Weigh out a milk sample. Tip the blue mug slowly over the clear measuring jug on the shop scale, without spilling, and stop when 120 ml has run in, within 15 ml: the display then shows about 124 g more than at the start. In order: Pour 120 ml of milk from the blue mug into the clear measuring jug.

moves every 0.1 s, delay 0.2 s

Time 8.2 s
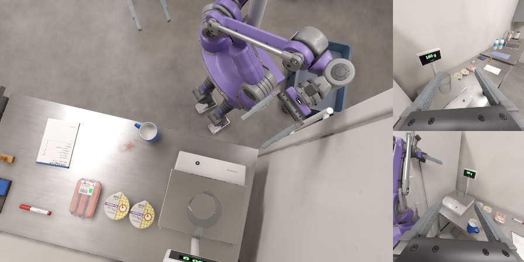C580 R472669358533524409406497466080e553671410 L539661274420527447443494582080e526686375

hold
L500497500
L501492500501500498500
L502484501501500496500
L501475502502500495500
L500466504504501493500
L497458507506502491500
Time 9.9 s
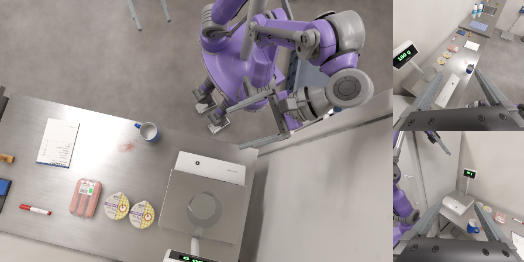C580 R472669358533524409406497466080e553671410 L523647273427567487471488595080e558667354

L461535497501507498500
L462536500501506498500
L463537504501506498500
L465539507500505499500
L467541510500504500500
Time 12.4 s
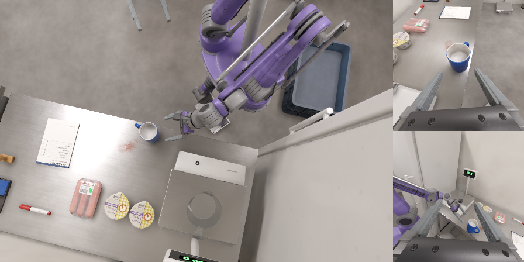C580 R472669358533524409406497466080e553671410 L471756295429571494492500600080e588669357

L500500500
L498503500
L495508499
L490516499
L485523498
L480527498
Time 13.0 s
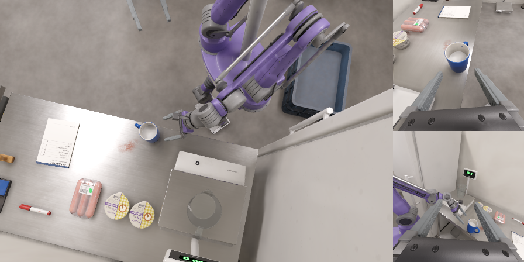C580 R472669358533524409406497466080e553671410 L470758295430571494492500600080e586668354

L477528498
L478524498
L481518498
L484511498
L486506499
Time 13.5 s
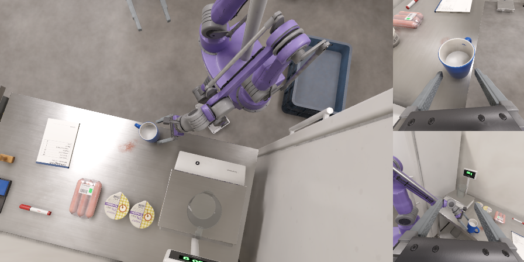C580 R472669358533524409406497466080e553671410 L459771295429571494492500600080e568665341

L488503499
L490502499
L491501499
L493501499
L496500500
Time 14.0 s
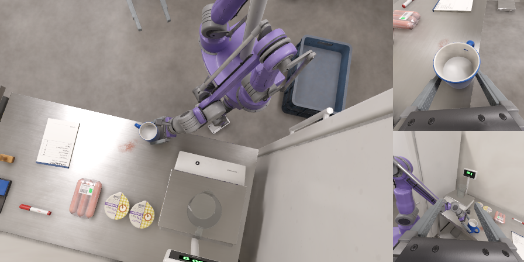C580 R472669358533524409406497466080e553671410 L452775294430571494492500600080e560666335

hold
hold
L500500500500501500460
L500500500500501500460
L500500499500500500460
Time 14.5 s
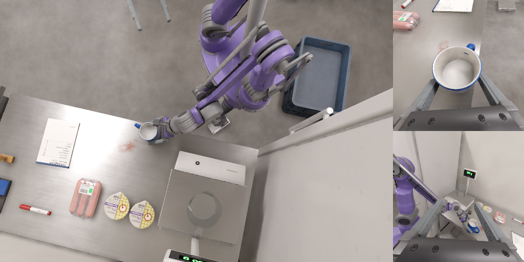C580 R472669358533524409406497466080e553671410 L450775294430571494492500600080e559666334

L500500500500499500490
L500500500500500500490
L500500500500500500490
hold
hold
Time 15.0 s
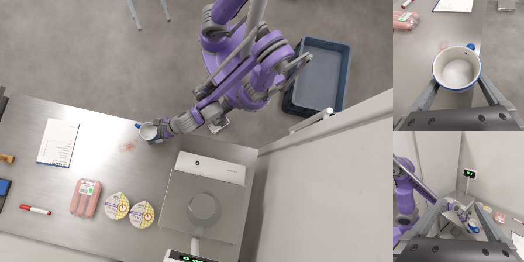C580 R472669358533524409406497466080e553671410 L450775294430571495492500600077e558666334

hold
hold
L500497500
L500492499
L502485496
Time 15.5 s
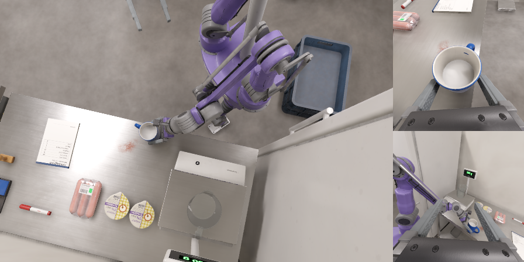C580 R472669358533524409406497466080e553671410 L450775294430571495492500600077e558666334

L506479493500499500500
L511473487500497501500
L514470480500495501500
L518468473499493500500
L522467468499491500500
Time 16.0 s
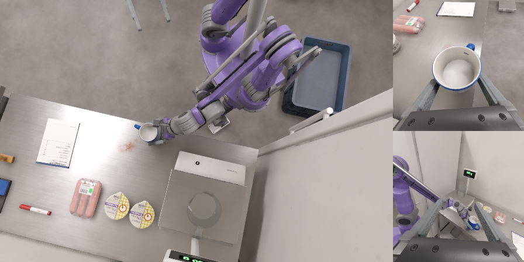C580 R472669358533524409406497466080e553671410 L452767291430571493490500600077e566665339

L524467465501489502500
L524467465502488503500
L522467465504487505500
L521467466506487508500
L520467468508487509500
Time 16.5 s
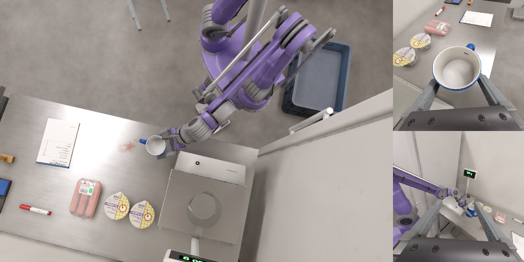C580 R472669358533524409406497465080e553671410 L463749274431570483474498596077e576666349

L518467471509487509500
L517467473510488509500
L517466473511489510500
L517465473511489510500
L518465472511489509500
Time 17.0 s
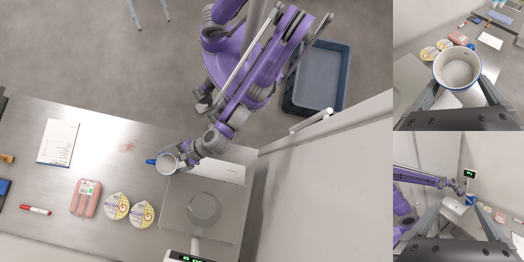C580 R472669358533524409406497466080e553671410 L473732257426563476454478586077e575667355

L520466471512491509500
L521467470512492509500
L521472470510493507500
L520478472508495505500
L517484477505497504500
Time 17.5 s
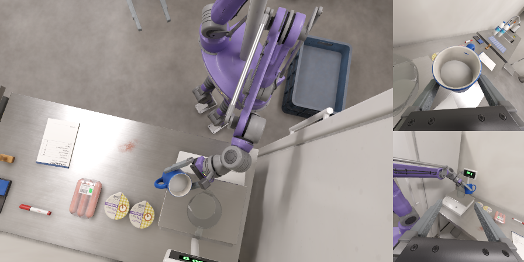C580 R472669358533524409406497466080e553671410 L485712239420555476445450567077e567666352

L514489482503498504500
L510493488
L506496493
L503498496500500501500
hold
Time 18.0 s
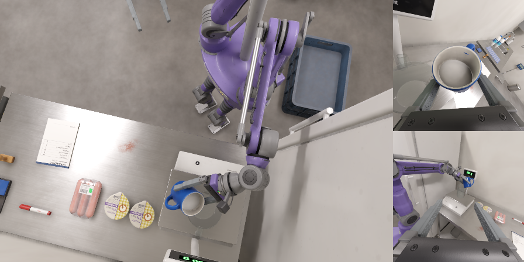C580 R472669358533524409406497466080e553671410 L492706229418552477446442560077e564666345

hold
hold
hold
hold
L500499501
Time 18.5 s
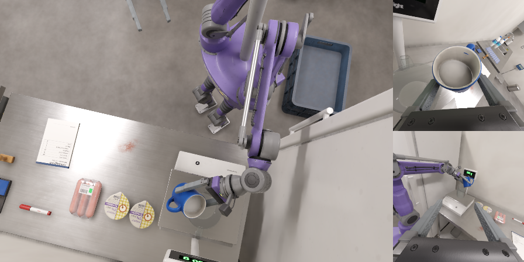C580 R472669358533524409406497466080e553671410 L492706228418552477446441560077e564666345

hold
hold
hold
hold
hold
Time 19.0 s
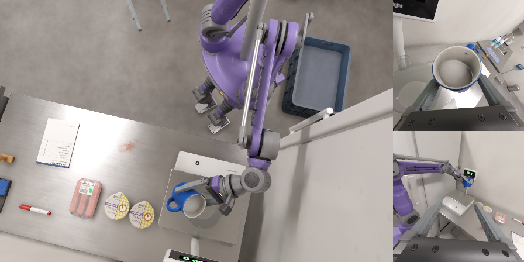C580 R472669358533524409406497466080e553671410 L492706229418552477446441560077e564666345

hold
L500498500501500502500
L501498500502500503500
L503499499504500506500
L504499498506500508500
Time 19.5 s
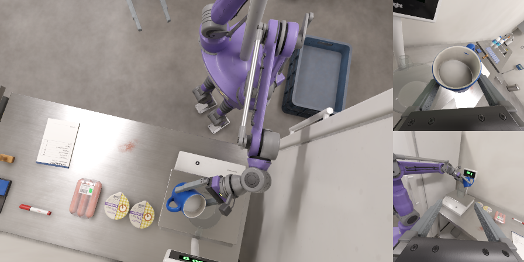C580 R472669358533524409406497466080e553671410 L492706228417551477447440560077e564666345

L504498497507500509500
L504498497507500509500
L503499498506500507500
L502500499504500506500
L501500500503500505500
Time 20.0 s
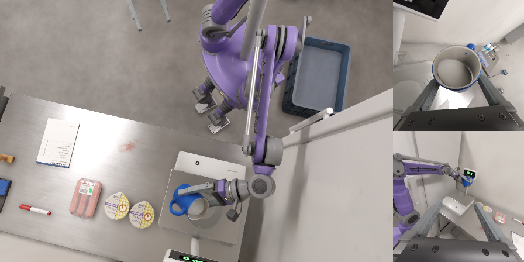C580 R472669358533524409406497466080e553671410 L494705227411542482456428553077e563666341

L500499501504500504500
L500499501504500504500
L500500500503500505500
L500500500503500505500
L500499500503500504500
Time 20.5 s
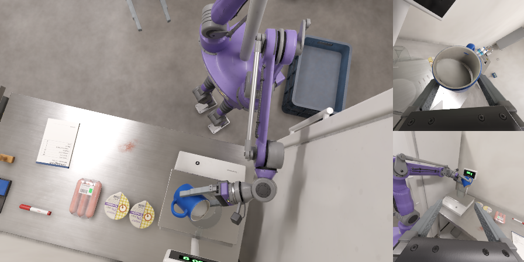C580 R472669358533524409406497466080e553671410 L494706227408535486462420547077e563666338

L500499501503500504500
L500499501503500504500
L500498500503500505500
L500498500503500505500
L501498500503500504500
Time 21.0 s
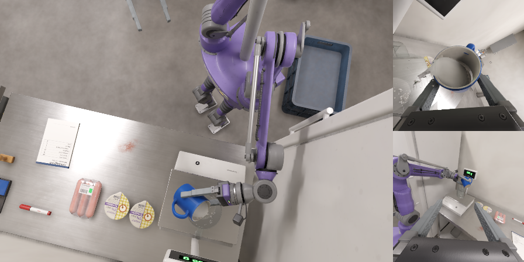C580 R472669358533524409406497466080e553671410 L494706227405528488469414541077e562666336

L501498500503500504500
L500498500504500505500
L500498500504500505500
L501498500503500504500
L501498500503500504500
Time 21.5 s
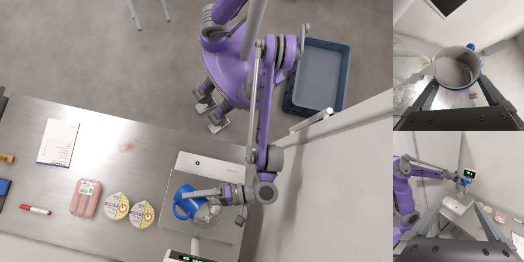C580 R472669358533524409406497466080e553671410 L494705227403521489477409535077e562666334

L501498500503500504500
L501498500503500504500
L501497500503500505500
L501497500503500505500
L501497499503500504500
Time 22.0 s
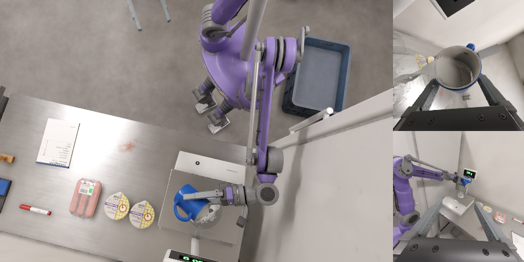C580 R472669358533524409406497466080e553671410 L495705227402515490482406530077e562666332

L501497499503500504500
L501497500504500504500
L500496500504500505500
L500496500503500504500
L500497500502500503500
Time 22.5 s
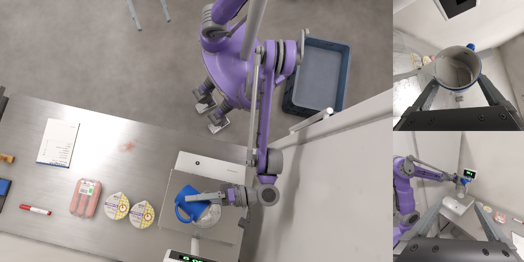C580 R472669358533524409406497466080e553671410 L495703226401508491490403524077e562666330

L501498500
hold
hold
hold
L499500500499500499500
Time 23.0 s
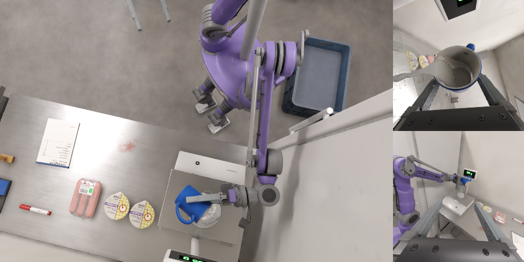C580 R472669358533524409406497466080e553671410 L495702226400504491494402520077e562667329

L499502501497500497500
L499504502495500494500
L499505502493500491500
L498504501491500489500
L498504501490500488500
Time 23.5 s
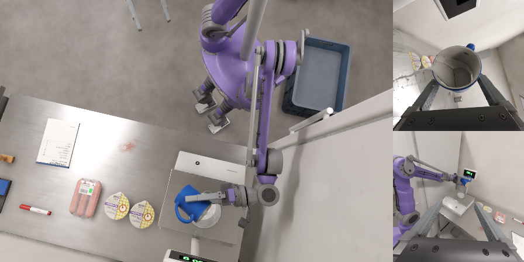C580 R472669358533524409406497466080e553671410 L495704227401509491489404524077e562666331

L499503501491500489500
L500501501492500490500
L500500501494500493500
L500500500496500496500
L500500500
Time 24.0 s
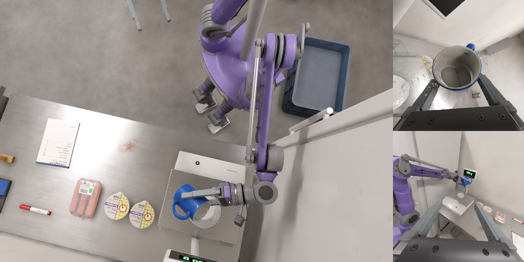C580 R472669358533524409406497466080e553671410 L494706227405528488469414541077e562666336

hold
hold
hold
hold
L500499500499500499500
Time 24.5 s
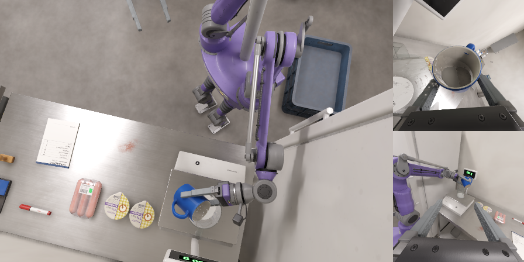C580 R472669358533524409406497466080e553671410 L494706227406530487467416543077e563666337

L500499500497500497500
L501499501495500495500
L501499501494500492500
L499498501492500489500
L495499505490500488500
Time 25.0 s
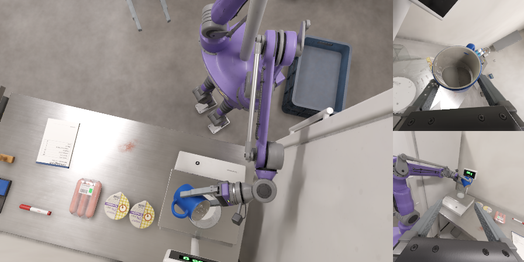C580 R472669358533524409406497466080e553671410 L494706227407534486464419546077e563666338

L486504517490500489500
L478510529491501491500
L474518535489504492500
L475524536488506492500
L477529533487507491500
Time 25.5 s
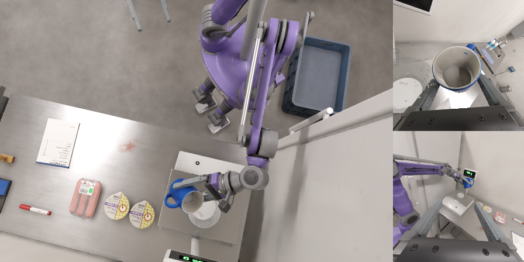C580 R472669358533524409406497466080e553671410 L487709236416550479449439560077e567666350

L480532530487509490500
L482532528487509490500
L484532526487510491500
L485531525488510491500
L485531525488511490500
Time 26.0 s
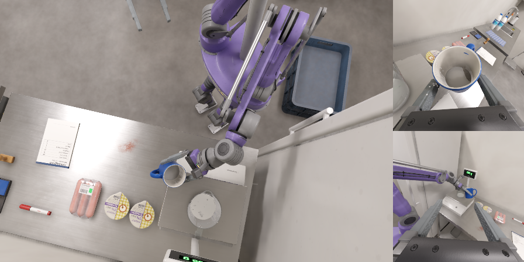C580 R472669358533524409406497466080e553671410 L477724251421557477450462578077e573667356

L484531526489511490500
L483531528490512490500
L481532531491513490500
L479533534492513491500
L477532535495512495500
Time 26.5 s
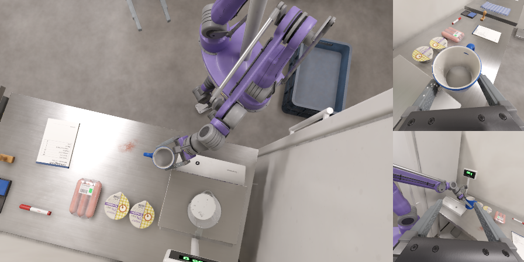C580 R472669358533524409406497466080e553671410 L468741265428566479463489592077e577666353

L476532536498512498500
L477532535500511499500
L479531533501509500500
L483528526501507500500
L488524519500505500500
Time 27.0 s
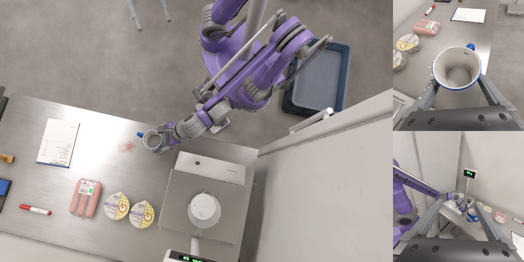C580 R472669358533524409406497466080e553671410 L456759284430571489485501599077e571665343

L493519512
L496514507500501500500
L498510503
L499508502
L500506501
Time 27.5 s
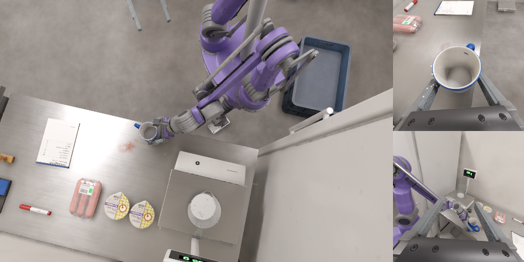C580 R472669358533524409406497466080e553671410 L450772293430571494492500600077e561666336

L500505501500500500510
hold
hold
hold
hold
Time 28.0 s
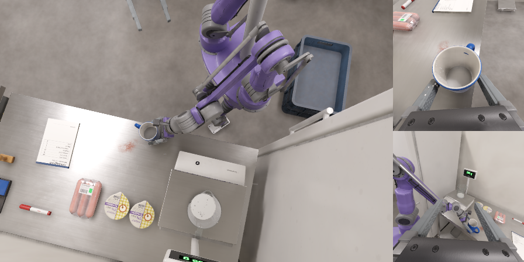C580 R472669358533524409406497466080e553671410 L450775294429571494492500600077e558666334

hold
hold
hold
hold
hold
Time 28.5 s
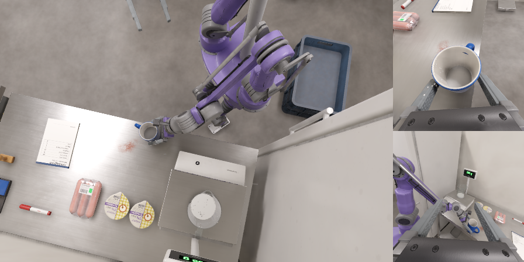C580 R472669358533524409406497466080e553671410 L450775294430571494492500600080e558666334

L500500499
hold
hold
hold
L505500500
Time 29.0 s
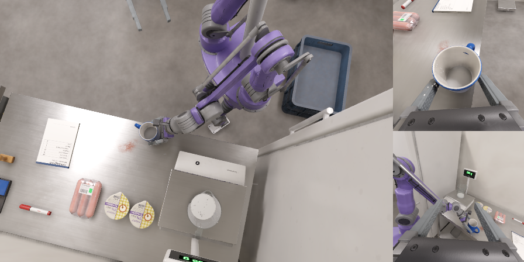C580 R472669358533524409406497466080e553671410 L450775294430571494492500600080e558666334

L511499501
L520497502
L528494503
L534487503
L537479504
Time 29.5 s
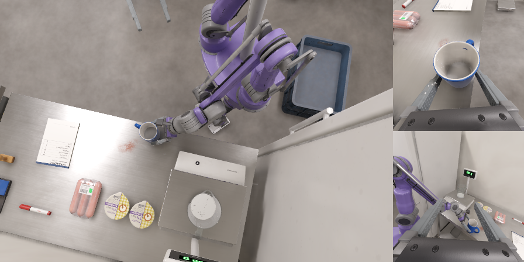C580 R472669358533524409406497466080e553671410 L454775294430571494492500600080e562666336

L536471504
L531466503
L523467502
L517472501
L511480501
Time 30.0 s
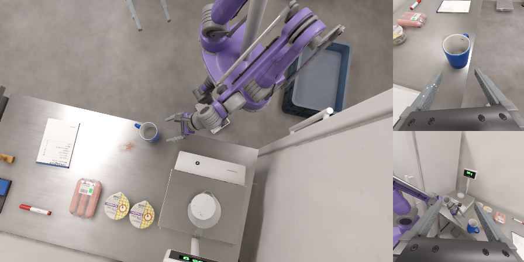C580 R472669358533524409406497465080e553671410 L474760296430571494492500600080e589669359

L506488501
L502494500
hold
L500500500
hold
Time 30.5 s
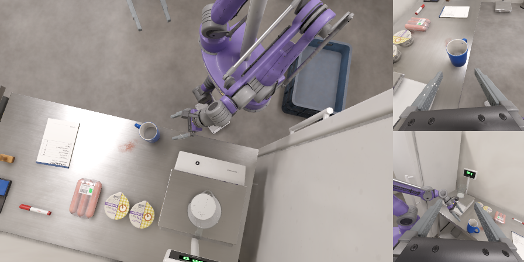C580 R472669358533524409406497466080e553671410 L479753296430571494492500600080e594672365

hold
hold
hold
hold
hold
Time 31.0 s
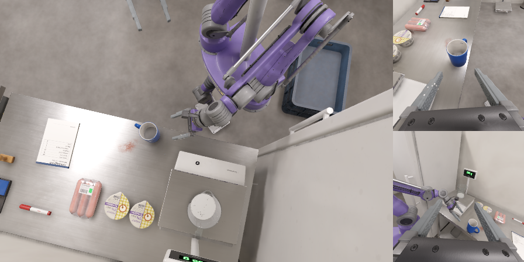C580 R472669358533524409406497466080e553671410 L479753296430571494492500600080e594672365

hold
hold
hold
hold
hold
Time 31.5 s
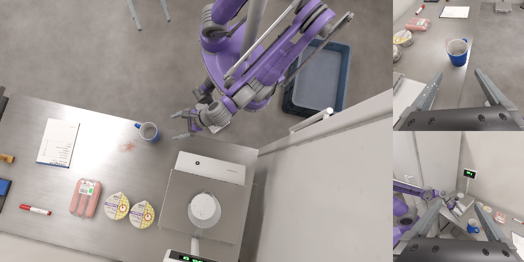C580 R472669358533524409406497466080e553671410 L479753296430571494492500600080e594672365

hold
hold
hold
hold
hold
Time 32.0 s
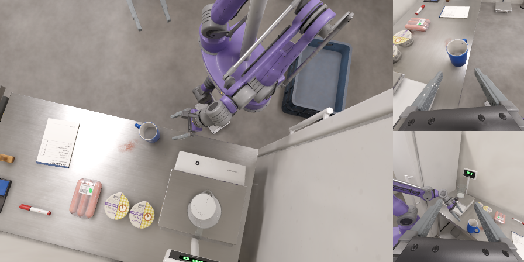C580 R472669358533524409406497466080e553671410 L479753296430571494492500600080e594672365

done
